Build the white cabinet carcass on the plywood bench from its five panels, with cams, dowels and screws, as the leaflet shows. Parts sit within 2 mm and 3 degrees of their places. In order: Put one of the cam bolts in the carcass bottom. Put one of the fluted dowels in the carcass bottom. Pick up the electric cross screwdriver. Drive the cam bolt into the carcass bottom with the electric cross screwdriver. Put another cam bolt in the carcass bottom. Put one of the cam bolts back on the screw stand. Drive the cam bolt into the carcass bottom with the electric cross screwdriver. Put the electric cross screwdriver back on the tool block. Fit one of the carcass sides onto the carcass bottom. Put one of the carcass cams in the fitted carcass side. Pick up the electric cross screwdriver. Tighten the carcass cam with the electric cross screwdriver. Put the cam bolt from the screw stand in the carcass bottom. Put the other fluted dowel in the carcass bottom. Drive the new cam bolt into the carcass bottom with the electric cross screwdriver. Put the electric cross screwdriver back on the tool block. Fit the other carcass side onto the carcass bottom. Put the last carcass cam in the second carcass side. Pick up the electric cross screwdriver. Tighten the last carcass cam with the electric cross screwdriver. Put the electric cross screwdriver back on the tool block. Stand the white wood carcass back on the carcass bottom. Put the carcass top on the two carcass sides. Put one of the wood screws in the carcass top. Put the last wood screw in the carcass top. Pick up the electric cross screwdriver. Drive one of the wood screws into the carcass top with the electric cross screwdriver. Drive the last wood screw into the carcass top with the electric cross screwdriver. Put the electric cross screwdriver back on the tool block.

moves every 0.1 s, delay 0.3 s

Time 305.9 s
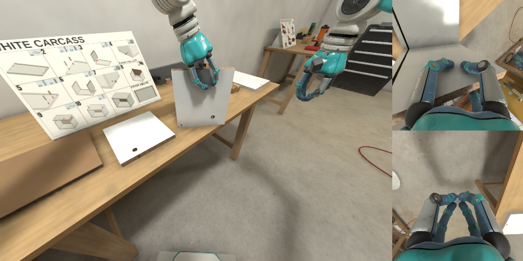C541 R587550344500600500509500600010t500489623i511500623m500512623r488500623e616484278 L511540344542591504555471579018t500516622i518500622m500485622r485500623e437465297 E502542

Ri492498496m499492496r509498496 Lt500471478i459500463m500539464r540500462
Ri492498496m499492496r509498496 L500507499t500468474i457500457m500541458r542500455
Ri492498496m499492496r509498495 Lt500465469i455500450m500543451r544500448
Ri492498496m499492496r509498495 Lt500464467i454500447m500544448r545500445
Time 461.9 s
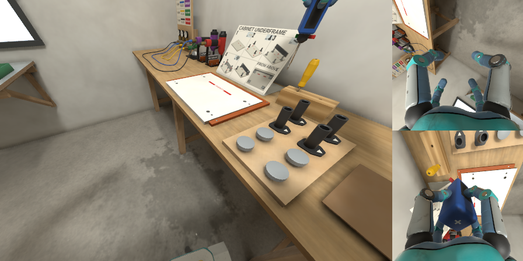C541 R584496369505599511405501531035t500477621i524500622m500525622r476500622e615463302 L406489294510582556512555418070t500542623i541500623m500458623r458500623e361449203 E485542

R551510493495463500500
R544514494496468500500
R534518496498475500500
R520519497499484500500
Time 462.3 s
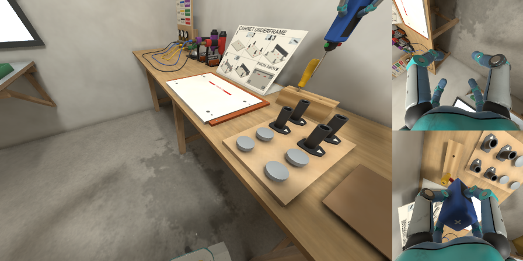C541 R607501367502600505403503477035t500477621i524500622m500525622r476500622e623464295 L406489294510582556512555418070t500542623i541500623m500458623r458500623e361449203 E485542

R509516498499493500500
R502508498
R500501499
hold
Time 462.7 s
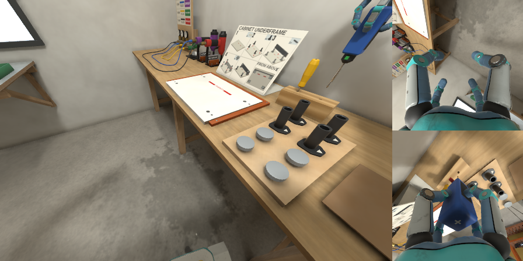C541 R622509365500600500418500442035t500477621i524500622m500525622r476500622e626466293 L406489294510582556512555418070t500542623i541500623m500458623r458500623e361449203 E485542

hold
hold
hold
hold
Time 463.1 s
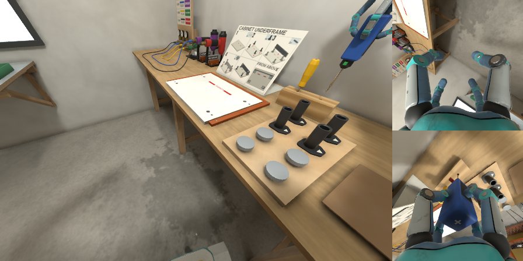C541 R623512365500600500419500441035t500477621i524500622m500525622r476500622e626467293 L406489294510582556513555418070t500542623i541500623m500458623r458500623e361449203 E485542

R499497500
hold
hold
hold
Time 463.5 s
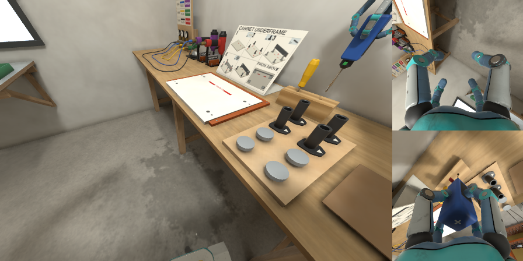C541 R622512365500600500419500441035t500477621i524500622m500525622r476500622e626467293 L406489294510582556512555418070t500542623i541500623m500458623r458500623e361449203 E485542

R500502498500500499500
R499507497
R499510497500500499500
R499511498500501498500
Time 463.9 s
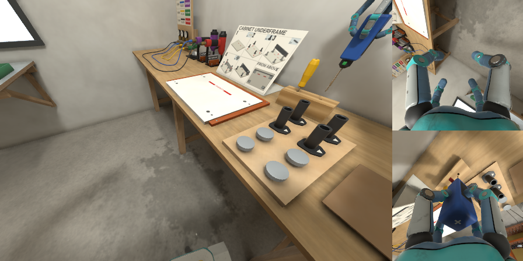C541 R622512365500600500419500441035t500477621i524500622m500525622r476500622e626467293 L406489294510582556512555418070t500542623i541500623m500458623r458500623e361449203 E485542

R499510498
R499508499500500500500
R500506499
R500504499
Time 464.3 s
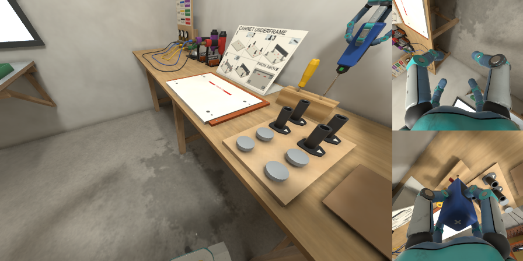C541 R622517365502600500419501442035t500477621i524500622m500525622r476500622e627469293 L406489294510582556512555418070t500542623i541500623m500458623r458500623e361449203 E485542

R500501499
hold
hold
hold
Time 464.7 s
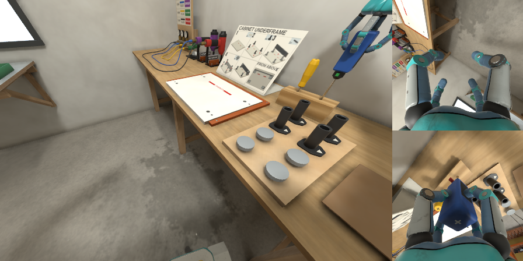C541 R622521365502600499419501442035t500477621i524500622m500525622r476500622e627471292 L406489294510582556512555418070t500542623i541500623m500458623r458500623e361449203 E485542

hold
hold
R501497498
hold
